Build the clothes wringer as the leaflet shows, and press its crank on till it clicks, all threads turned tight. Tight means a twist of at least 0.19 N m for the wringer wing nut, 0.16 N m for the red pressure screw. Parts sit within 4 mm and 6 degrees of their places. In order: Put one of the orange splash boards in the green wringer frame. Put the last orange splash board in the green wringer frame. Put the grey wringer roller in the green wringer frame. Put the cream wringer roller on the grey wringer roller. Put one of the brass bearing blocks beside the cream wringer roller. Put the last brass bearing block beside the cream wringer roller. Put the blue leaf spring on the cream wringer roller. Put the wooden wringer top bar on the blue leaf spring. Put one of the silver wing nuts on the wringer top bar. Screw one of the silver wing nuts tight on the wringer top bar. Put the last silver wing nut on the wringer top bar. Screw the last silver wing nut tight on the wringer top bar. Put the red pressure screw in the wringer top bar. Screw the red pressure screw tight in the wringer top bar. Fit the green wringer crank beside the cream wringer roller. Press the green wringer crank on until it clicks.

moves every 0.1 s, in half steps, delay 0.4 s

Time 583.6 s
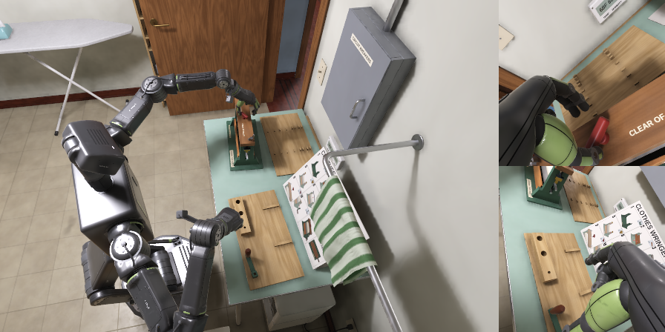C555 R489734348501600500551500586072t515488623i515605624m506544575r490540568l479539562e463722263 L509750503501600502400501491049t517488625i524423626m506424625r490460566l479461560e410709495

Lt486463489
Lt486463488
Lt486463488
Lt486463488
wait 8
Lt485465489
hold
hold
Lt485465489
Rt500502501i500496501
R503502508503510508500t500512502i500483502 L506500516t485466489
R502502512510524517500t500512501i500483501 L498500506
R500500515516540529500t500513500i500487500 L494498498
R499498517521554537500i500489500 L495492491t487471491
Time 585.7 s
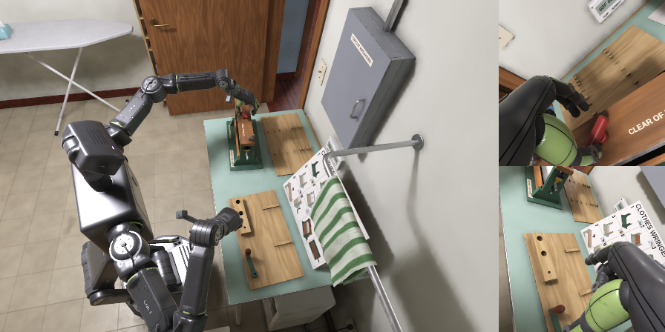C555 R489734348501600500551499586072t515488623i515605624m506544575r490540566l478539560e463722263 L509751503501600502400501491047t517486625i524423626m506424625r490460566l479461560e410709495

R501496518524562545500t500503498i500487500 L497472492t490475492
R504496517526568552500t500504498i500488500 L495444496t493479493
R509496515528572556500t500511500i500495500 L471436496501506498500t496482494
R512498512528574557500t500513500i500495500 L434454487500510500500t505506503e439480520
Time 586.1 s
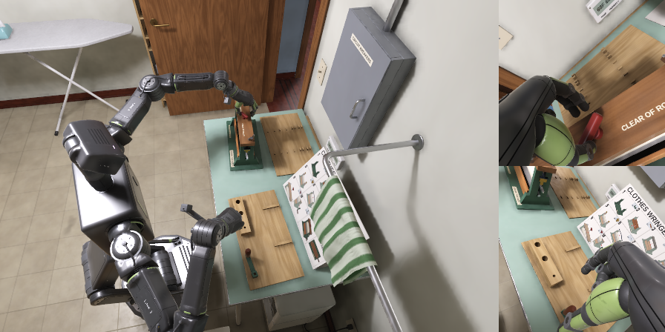C555 R488734351486598511569502573047t515503627i515586625m506544575r490540566l478539560e463722263 L507751501501600502400501491039t511477623i524423626m506424625r490460566l479461560e407708497

R514496508527576559500t500512500 L402464480498512499500t510522507e414488529
R517496507524574560500t500506500i500499500 L388470478497514501500t510523507e401500528
R523500503524576562500t501514498i502483496m500500498r500500499l501501498 L382476476497514503500t507515503e401510523
R528504501524576562500t500503500i500499500m500500499r501500500l500500499 L382478476497514503500e402514517
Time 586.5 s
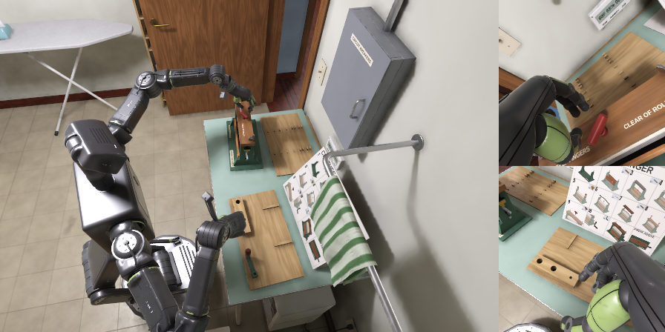C555 R489732355464583543592523532033t515511624i515575625m506544574r490540566l478539560e462722262 L502741500502600503400502494018t503457617i524423626m506423625r490460566l479461560e404705498

R530508495523576564500t500506499i500494499r500500499 L384478477499516502500t501503500
R533510490522576566500t499497501i499508502m500500501r500500501 L384476477499516502500
R534514486519578567500 L388478476497514503500
R536518483517578566500 L400480479497512503500
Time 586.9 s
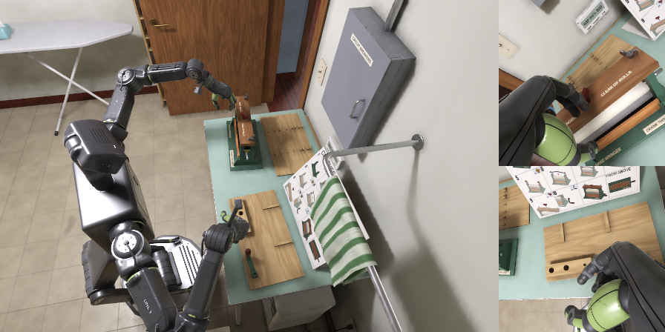C555 R494731358466555576578562490014t516525624i516564624m506544573r490540566l479539559e461723261 L479735496502600502400502503042t514481625i524423626m506423625r490460566l479461560e383705503

R525514487512556549500t500499500 L432488486498508504500
R511508494506526522500 L470496494499504502500
R503504499
hold
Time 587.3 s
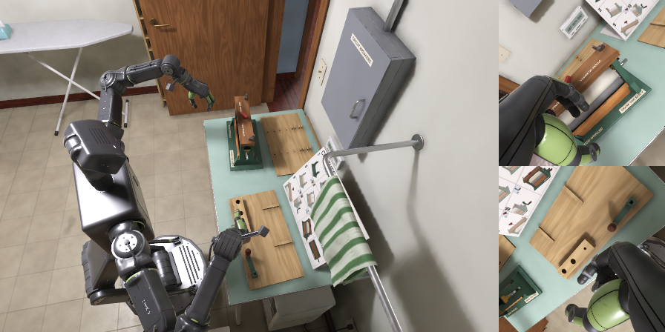C555 R502732356496531595527592471019t515523624i515570626m506544574r490540566l478539559e459724260 L455730491501600501401501513044t515483624i524423626m506423625r490460566l479461560e363710505

hold
hold
hold
R498502499
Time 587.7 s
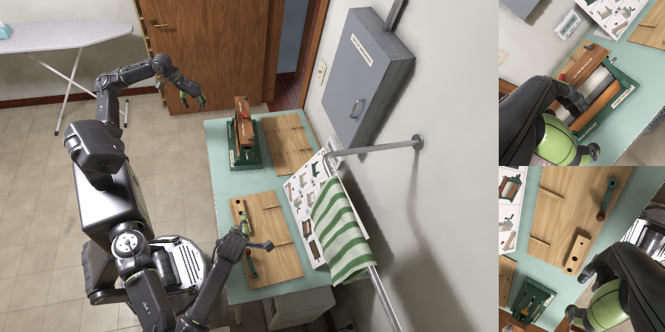C555 R505733355509528596507596472020t515523624i515571626m506544574r490540566l478539559e458724260 L449728490501600500401501516044t515483624i524423626m506423625r490460566l479461560e357713505

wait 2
R512514488506532531500 L475496493500502500500
R525526476514566560500 L455492489499506502500
R529532469515580572500 L464494493
R527536468514580573500
R524540464514580575500 L498502499
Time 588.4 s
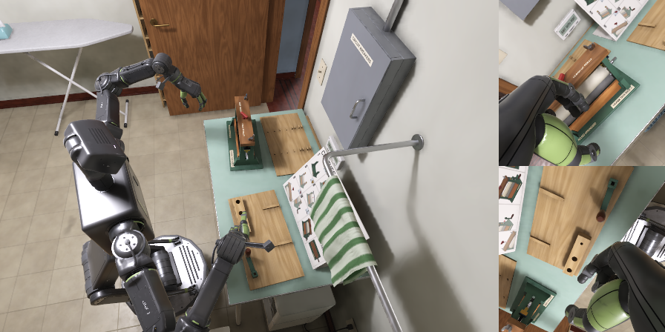C555 R505733355511528596504596472020t515523624i515571626m506544574r490540566l478539559e458724260 L448728490500600500401500516044t515483624i524423626m506423625r490460566l479461560e358713505

R520542463513580577500
R515542461513582577500
R511544459512582579500
R506542461512580579500
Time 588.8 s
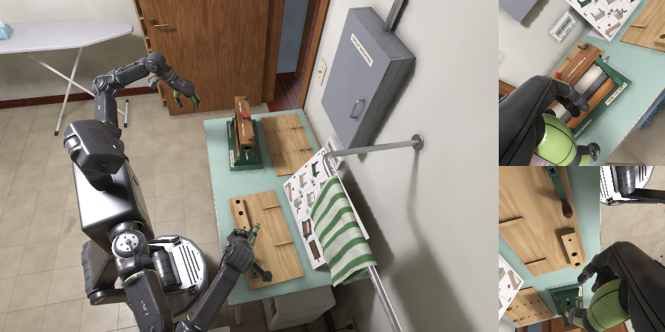C555 R513741348548534581444583498020t515523624i515571626m506544574r490540566l478539559e457724259 L442727489500600500402500519044t515483624i524423626m506423625r490460566l479461560e354715504

R501542461511580581500 L500502500
R500538465510576578500
R498534469510570574500
R497528472508560562500
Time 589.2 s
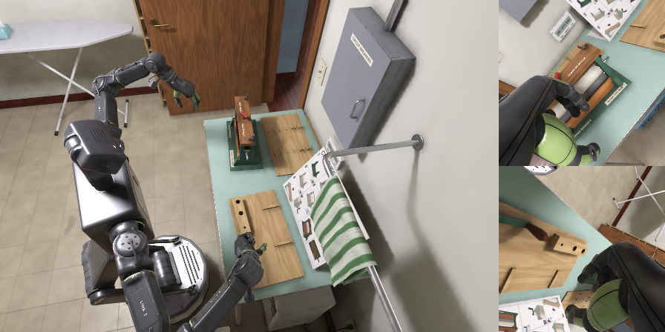C555 R517751338561561550421539548020t515523624i515571626m506544574r490540566l478539559e454724257 L442727489500600500402500519044t515483624i524423626m506423625r490460566l479461560e354715504

R497528477507550551500
R497544488503528529500
R499564497502510512500
R500570500
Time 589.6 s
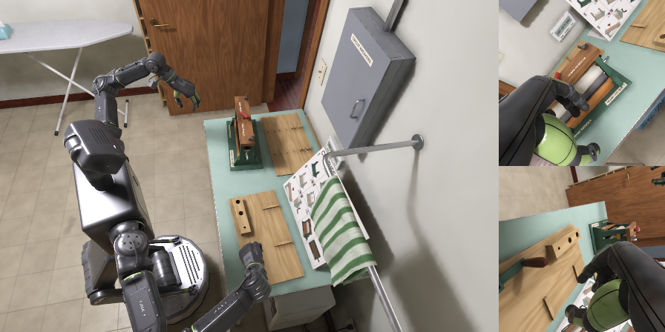C555 R516759330539588527450495586020t515523624i515571626m506544574r490540566l478539559e452724256 L442727489500600500402500519044t515483624i524423626m506423625r490460566l479461560e354715504

R500562500
R497548501
R497532501
R498518499
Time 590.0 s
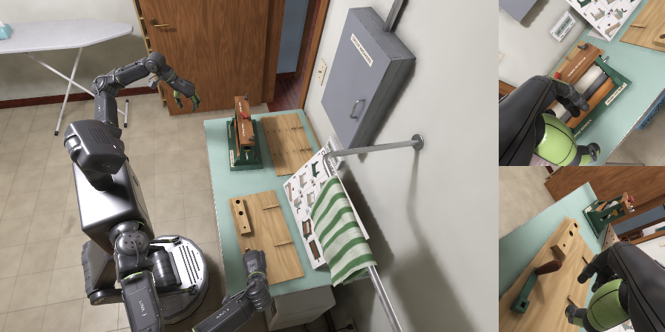C555 R515768327526594524468485594020t515523624i515571626m506544574r490540566l478539559e451724256 L442727489500600500402500519044t515483624i524423626m506423625r490460566l479461560e354715504

hold
hold
R500500500
hold
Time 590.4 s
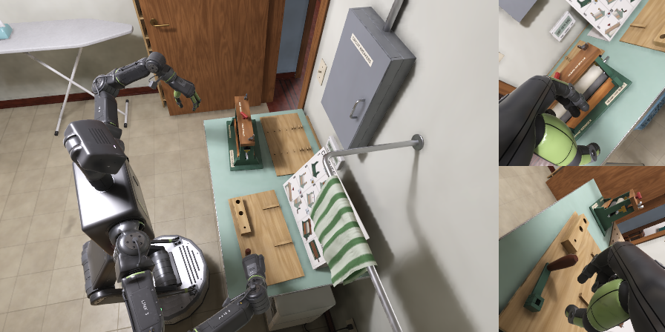C555 R515779327527593524468485593020t515523624i515571626m506544574r490540566l478539559e451725256 L442727489500600500402500519044t515483624i524423626m506423625r490460566l479461560e354715504

hold
hold
R502502501
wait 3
R498524499499500497500
R499546497
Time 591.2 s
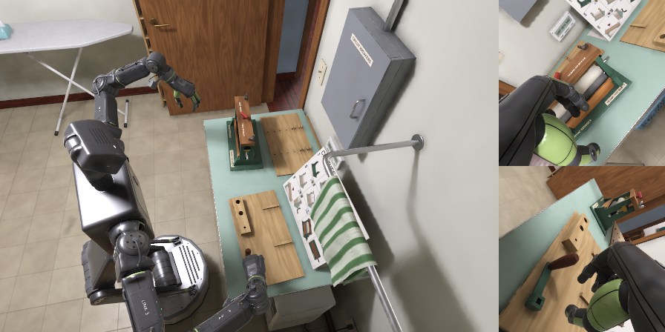C555 R515779327527593524467486593020t515523624i515571626m506544574r490540566l478539559e451725256 L442727489500600500402500519044t515483624i524423626m506423625r490460566l479461560e354715504

R499558497
R500558500
R499556502
R500556500
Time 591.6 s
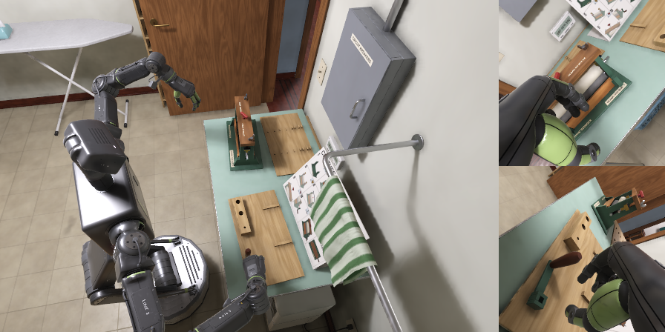C555 R515782327528593523467486593020t515523624i515571626m506544574r490540566l478539559e452725256 L442727489500600500402500519044t515483624i524423626m506423625r490460566l479461560e354715504

R500550500
R498540499
R498524499
hold
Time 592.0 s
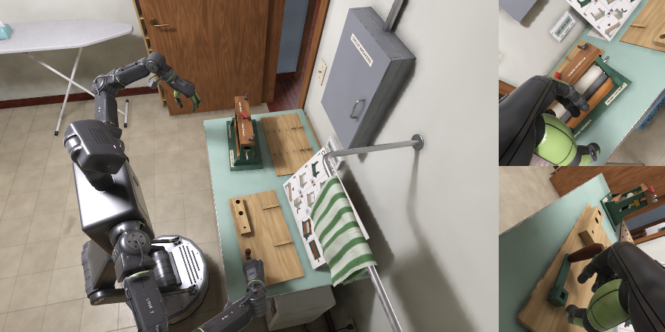C555 R515794327528593523467486593020t515523624i515571626m506544574r490540566l478539559e454727257 L442727489500600500402500519044t515483624i524423626m506423625r490460566l479461560e354715504

hold
Rt500505500i500494499
hold
Ri500494500
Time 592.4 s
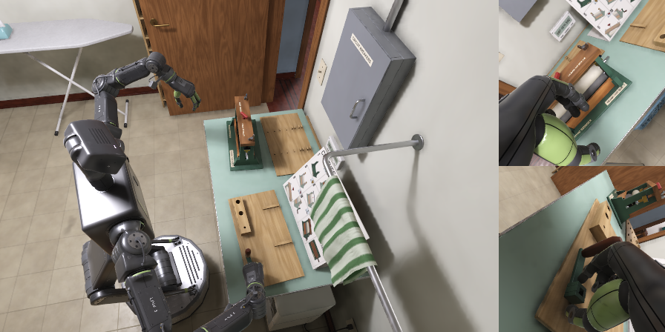C555 R515801327528593523467486593020t515523624i515571626m506544574r490540566l478539559e456729258 L442727489500600500402500519044t515483624i524423626m506423625r490460566l479461560e354715504

Rt500504500i500496500
Ri500496500
Rt500504500i500494500
Rt500499500
Ri501493500
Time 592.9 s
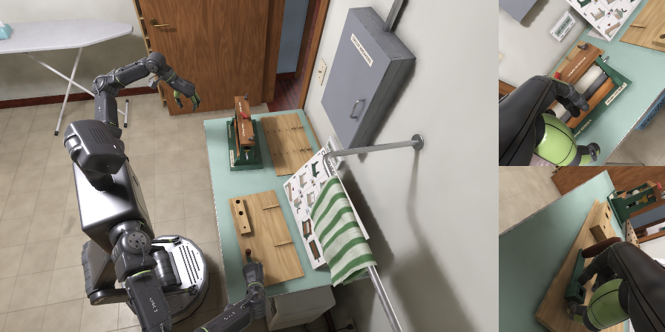C555 R515801327528593523467486593013t515527624i515567625m506544574r490540566l478539559e456729258 L442727489500600500402500519044t515483624i524423626m506423625r490460566l479461560e354715504

Rt500507499i501492498r500500499
Rt502522494i503481493m500500498r500500497l501501498
Rt504534487i506471486m500500497
Rt505537484i507467483m500500497r500500497l501501497
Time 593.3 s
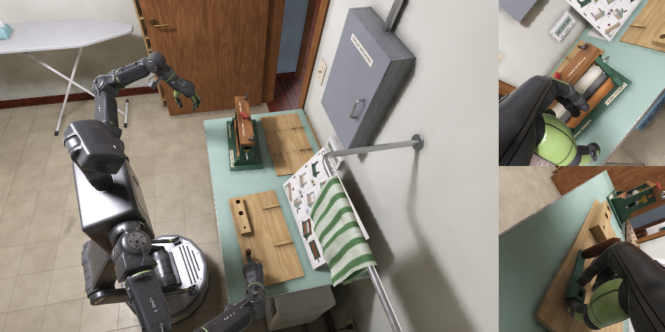C555 R515801327528593523467486593010t515529625i515564626m506544574r490540566l478539559e456729258 L442727489500600500402500519044t515483624i524423626m506423625r490460566l479461560e354715504

Ri507466482m500500497r500500497
Rm500500497r500500497l500500498
Rm500500497r500500497l500500498
Rm500500497r500500497l500501498
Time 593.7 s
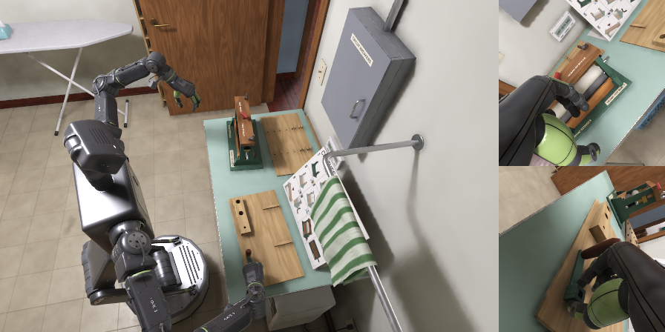C555 R515801327528593523467486593008t515529625i515561626m506544573r490540565l479539558e456729258 L442727489500600500402500519044t515483624i524423626m506423625r490460566l479461560e354715504

hold
Rt503528489i505473488m500500498l500500499
Rt501510497i502490497m500500501r500500501l500499500
Rt500499500i500501500l500499501
Rt500497500i499503500
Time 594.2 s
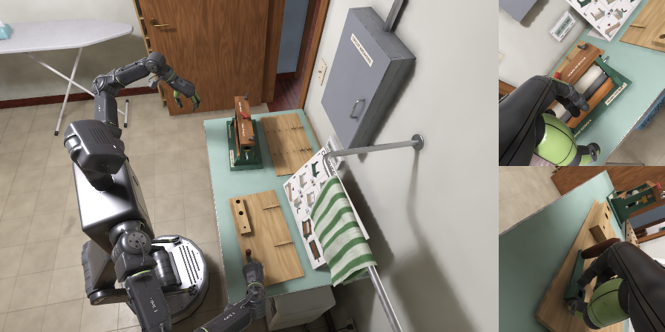C555 R515801327528593523467486593007t515530624i515561626m506544567r490540559l479540554e456729258 L442727489500600500402500519044t515483624i524423626m506423625r490460566l479461560e354715504

Rt500495500i499505500
Rt500491499i499510499m500500502r500500502l500500502
Rt500495500i500510499l501499502
Rt500498500m500500502r500500502l501499503
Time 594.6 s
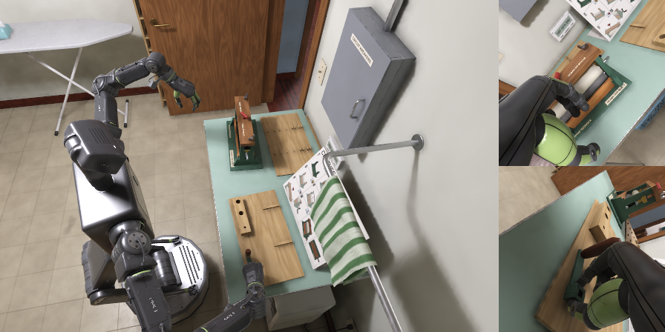C555 R515801327528593523467486593010t515529625i516562626m506544568r490540560l478540554e456729258 L442727489500600500402500519044t515483624i524423626m506423625r490460566l479461560e354715504

R500498500i500501500m500500502r500500502
R500480500t500501500i500498500m500499504r500500502l500500502
R500460500r500500502
R498448499m500500502r500500502l500500501
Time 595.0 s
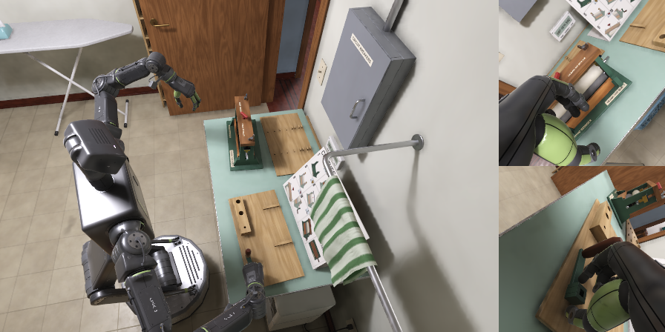C555 R515801327528593523467486594022t515522624i515572625m506544570r490540562l479539556e456729258 L442727489500600500402500519044t515483624i524423626m506423625r490460566l479461560e354715504

R498448499l500500501
R500448500
R500450500r499500501
R498450499
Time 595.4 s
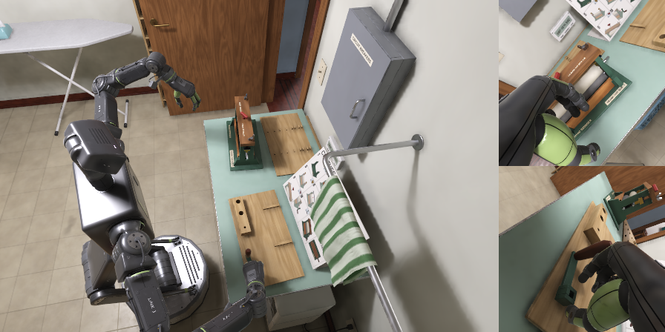C555 R515797327528593523467487593020t515522624i515572625m506543573r491540564l479539558e455728258 L442727489500600500402500519044t515483624i524423626m506423625r490460566l479461560e354715504

R498454499
R498472499
R500492500
hold
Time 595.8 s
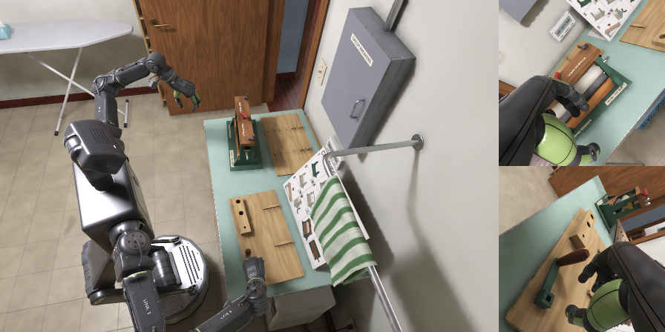C555 R515784327528593523467486594020t515523624i515571625m507543574r490540566l479539559e452726256 L442727489500600500402500519044t515483624i524423626m506423625r490460566l479461560e354715504

hold
R500524500
R502548501
R502560501
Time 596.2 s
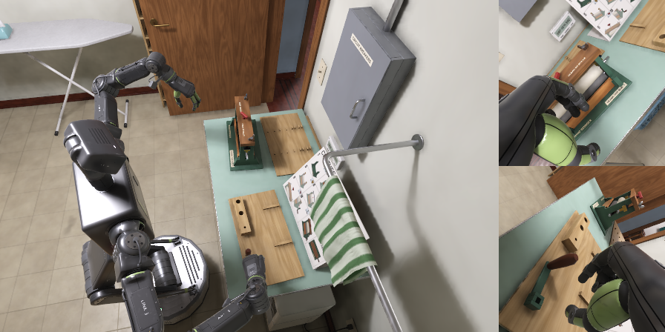C555 R515778327528593523467486594020t515523624i515571625m507543574r490540566l478539559e451725256 L442727489500600500402500519044t515483624i524423626m506423625r490460566l479461560e354715504

R500558500
R498558499
R500556500
R500552500
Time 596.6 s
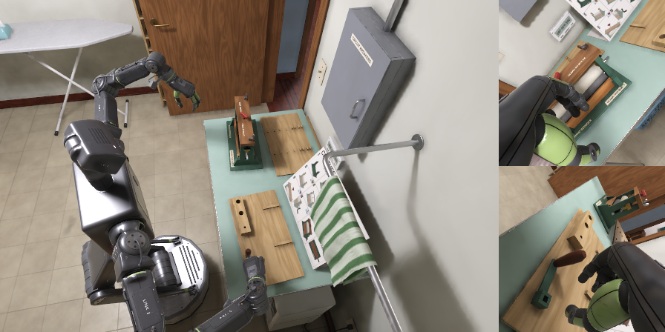C555 R516785327528593523467486593020t515523624i515571625m507543574r490540566l478539559e452725256 L442727489500600500402500519044t515483624i524423626m506423625r490460566l479461560e354715504

R500542500
R498526499
hold
hold
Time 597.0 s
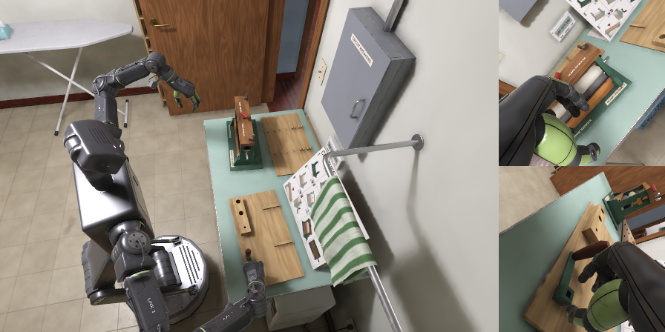C555 R516795327528593523467486593020t515523624i515571625m507543574r490540566l478539559e455728258 L442727489500600500402500519044t515483624i524423626m506423625r490460566l479461560e354715504

Rt501504500i500496500
hold
Rt501504500i500496500
Rt500504500i500496500
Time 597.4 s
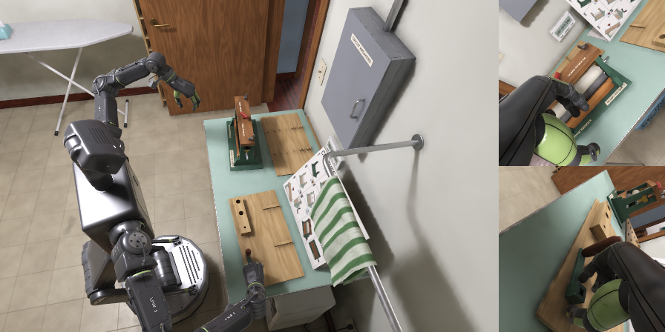C555 R515801327528593523467486594020t514523624i515571625m507543574r490540566l478539559e456729258 L442727489500600500402500519044t515483624i524423626m506423625r490460566l479461560e354715504

Ri500496500
Rt500503500i500495500
Rt500504500i500495500
Ri501494500
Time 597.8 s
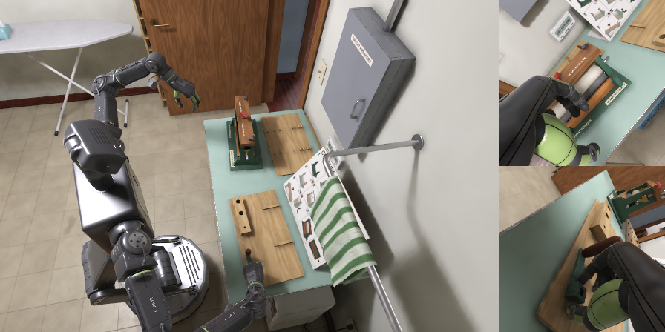C555 R515801327528593523467486593014t515527624i515568625m507543574r490540566l478539559e456729258 L442727489500600500402500519044t515483624i524423626m506423625r490460566l479461560e354715504

Rt500499500i501493500
Ri501492500
Rt501513496i502485495m500500499r500501499
Rt503528490i505475489m500500497r500500497l501501498
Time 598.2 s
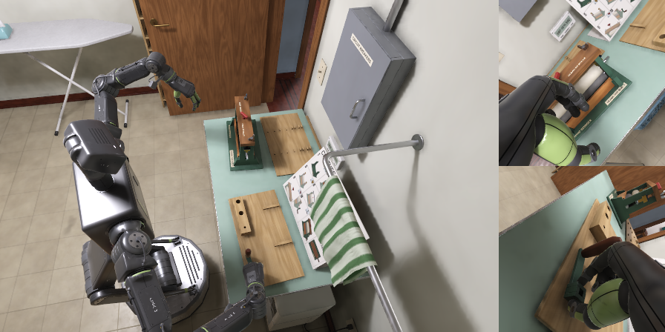C555 R515801327528593523467486593010t515530624i515565626m507543574r490540566l478539559e456729258 L442727489500600500402500519044t515483624i524423626m506423625r490460566l479461560e354715504

Rt504538483i507467482
Rt503536484m500500497r500500497l501501497
Rm500500497r500500497
Rt504532486i505470486m500500497l500500498
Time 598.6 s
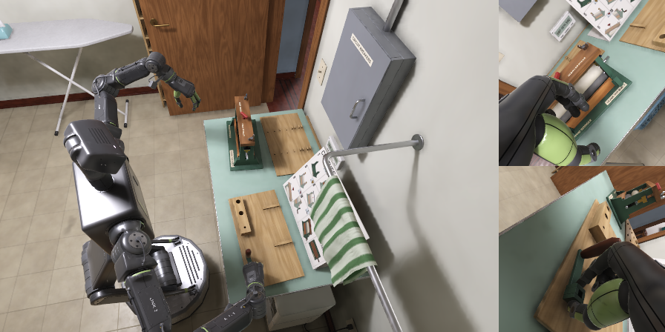C555 R515801327528593524467486593008t515529624i515561626m507544573r490540565l479539559e456729258 L442727489500600500402500519044t515483624i524423626m506423625r490460566l479461560e354715504

Rt505533486i506469485m500500497r500500497l500500498
R500500500t505535484i507467483m500500497l500500498
R500480500m500500497r500501497l500501498
R499456502501498498500t505532487i506470486m500500497r500501497l500501498
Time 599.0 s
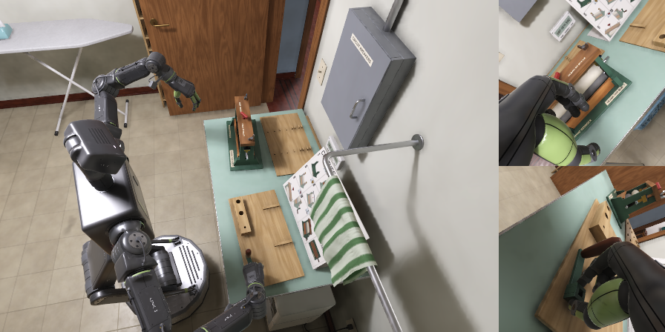C555 R515801327528593523467486594006t515531624i515562625m507544569r490540562l479540556e456729258 L442727489500600500402500519044t515483624i524423626m506423625r490460566l479461560e354715504

R498434514503492493500t504526490i505475489m500500497l500501498
R495428533504484484500t505530488i506472487m500501498r500501498l500501498
R493448558508470471500t505533485i506469484
R490474579510458461500t506535484i507467483r500502499
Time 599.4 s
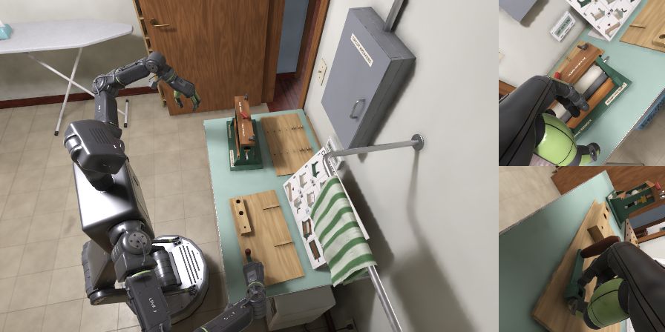C555 R516798327528593523467487593006t515531624i515562626m507544565r490540558l478541553e455729258 L443727489500600500402500519044t515483624i524423626m506423625r490460566l479461560e354715504

R492484590511452455500
R492486590511454453500
R491488592511452453500e542520529
R492488590511452453500
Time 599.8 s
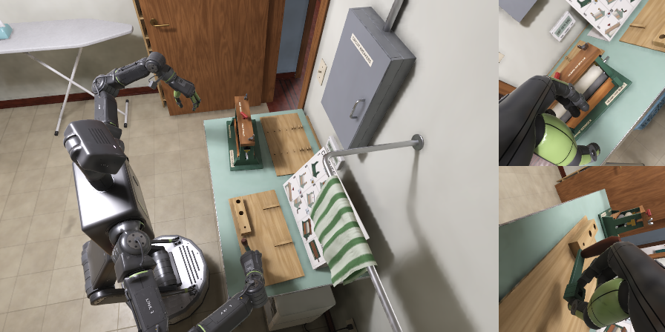C555 R515786334536589530454489588007t515531624i515562626m507545563r490541556l478542551e454727257 L442727489500600500402500519044t515483624i524423626m506423625r490460566l479461560e354715504

R495486589511452453500
R496488592513452453500
R497488590512452455500
R497488590511452455500
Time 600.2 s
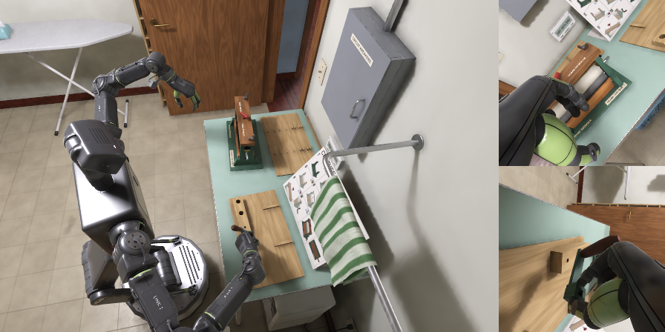C555 R514782357550568554422507562007t515531624i515562625m507545563r490543556l478542551e462732262 L442727489500600500402500519044t515483624i524423626m506423625r490460566l479461560e354715504

R498488591511454453500
R498488592511452453500
R498488591511452453500e546518572
R500486591511454453500
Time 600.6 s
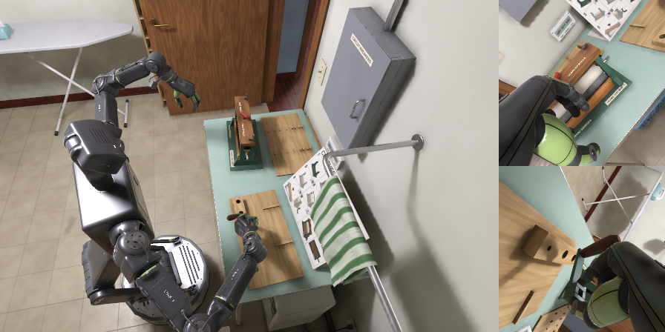C555 R513778378545545577411533533007t515531624i515562625m507545563r490543556l478542551e472738272 L442727489500600500402500519044t515483624i524423626m506423625r490460566l479461560e354715504

R500486591511454453500
R500488591509452454500
R499492593510452452500
R501494594511454453500
